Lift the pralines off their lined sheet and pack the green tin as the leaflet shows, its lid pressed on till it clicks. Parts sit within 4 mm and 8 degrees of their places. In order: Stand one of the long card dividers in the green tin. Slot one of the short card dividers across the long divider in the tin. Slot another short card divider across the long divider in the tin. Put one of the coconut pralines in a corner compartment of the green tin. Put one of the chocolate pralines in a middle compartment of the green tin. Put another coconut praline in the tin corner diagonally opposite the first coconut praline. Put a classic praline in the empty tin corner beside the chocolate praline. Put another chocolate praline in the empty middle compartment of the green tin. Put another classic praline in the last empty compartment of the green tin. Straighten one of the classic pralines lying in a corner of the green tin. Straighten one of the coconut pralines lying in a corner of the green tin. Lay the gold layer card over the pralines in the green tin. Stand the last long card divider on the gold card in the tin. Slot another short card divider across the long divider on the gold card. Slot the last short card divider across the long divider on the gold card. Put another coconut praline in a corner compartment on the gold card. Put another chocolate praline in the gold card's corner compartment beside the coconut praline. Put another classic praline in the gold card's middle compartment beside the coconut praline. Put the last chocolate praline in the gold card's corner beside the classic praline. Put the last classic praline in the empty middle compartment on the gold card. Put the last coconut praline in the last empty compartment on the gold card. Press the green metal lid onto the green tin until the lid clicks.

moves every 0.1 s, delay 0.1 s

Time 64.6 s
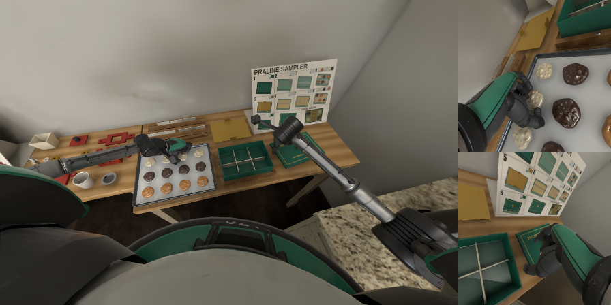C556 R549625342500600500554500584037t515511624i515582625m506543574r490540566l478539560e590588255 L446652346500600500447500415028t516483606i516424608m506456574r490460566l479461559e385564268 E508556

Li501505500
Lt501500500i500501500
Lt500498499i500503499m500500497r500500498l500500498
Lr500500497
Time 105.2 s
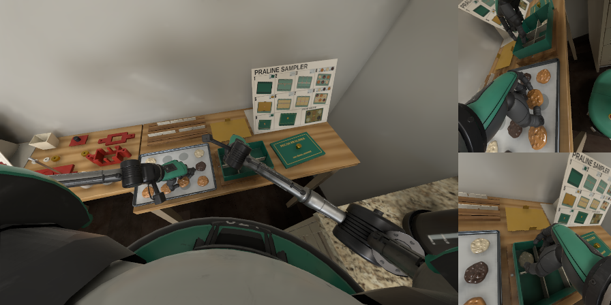C556 R499631340474595515534494594031t515515624i515578625m507543572r490540564l479540558e574593259 L454644311500600499427500432025t516480606i516425608m506456567r490459559l479459553e375548259 E508556

R522495502500482496500r500500502 L508492504
R524497503500482496500e532482502 L517485507500499500500
R524497502501482496500 L528479512500498500500
R525498502501482496500 L536476516501498500500
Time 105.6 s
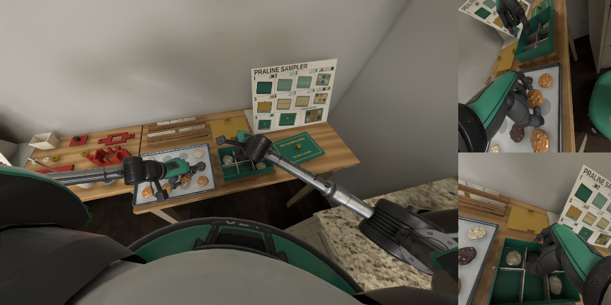C556 R507628340477597509506492599032t515514624i515579625m507543575r490540566l478539559e586587260 L457641313500600499427500431025t516480606i516425608m506456566r490459559l479459553e376550260 E508556

R525498502500482496500 L542479518501498500500t501498500i501504498r500499500
R525498503500483496500 L545484520500497500500
R524498503501483496500 L548491521500497500500e531536527
R524498503501482496500 L548496521501498500500e536534528
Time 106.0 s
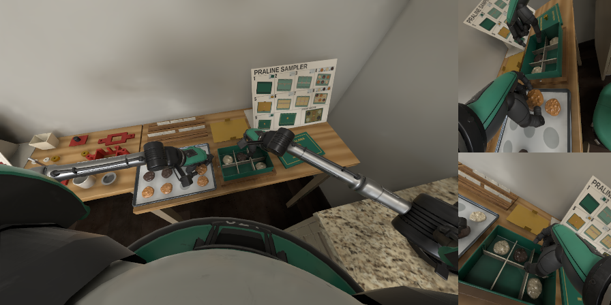C556 R518628341482598505479492597032t515514624i515579625m507543575r490540566l478539559e598579259 L475633320500600500430500429025t517481607i517426607m506456566r490459559l479459553e383562267 E508556

R524497502500482496500 L548499521501498500500e540532526
R525498502500483496500 L548501521500497500500e543529524
R525498502501483496500 L546505520501497500500e544524522
R524497502501482496500 L541512517501498500500
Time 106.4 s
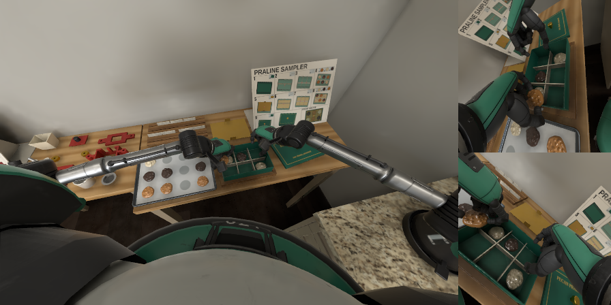C556 R529627342488599502454493588032t515514624i515579625m507543575r490540566l478539559e606570260 L496632329500600499433500426025t517481607i517426607m506456566r490458559l479459553e400576279 E508556

R524498502500482495500 L525523510
R524497502501482495500 L509529504
R522498501501483496500 L500526500
R520498501500484496500 L499517499
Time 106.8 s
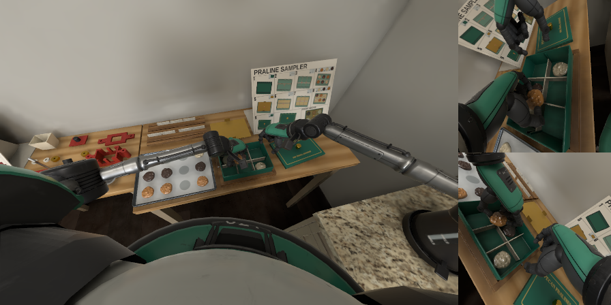C556 R539626343495600501431496573032t515514624i515579625m507543575r490540566l478539559e610563260 L507641334500600500434499425025t517481607i517426607m506456566r490458559l479459553e413582283 E508556

R517498502500487497500 L499508499
R512499501500491498500
R506499500500495499500
R502499500
